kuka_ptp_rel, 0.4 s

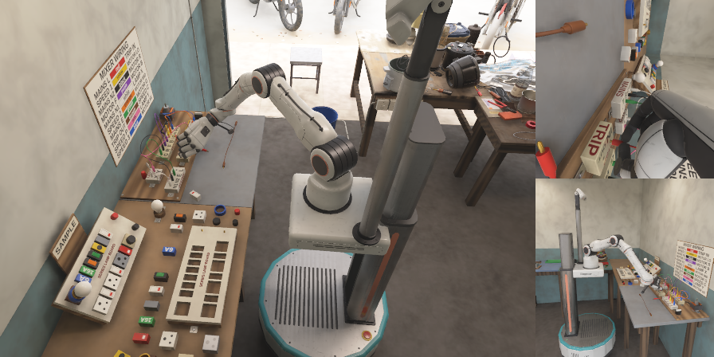R joints 47 64 72 -83 -87 5, 703 -331 65, 83 3 -55, -2 100 4, 0, tips 24 53 155, 26 77 158, 10 64 90, -14 61 79, -31 59 72. Torso joints 584. Base. Camera 186 869 1132, 7 -70 -71, -100 -9 0

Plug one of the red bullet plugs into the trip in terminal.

PTP_REL {A1 0.33, A2 1.38, A3 -0.83, A4 -0.04, A5 -0.06, A6 -0.59}
SET_base({forward 0.0, left 0.1, turn_left 0.05})
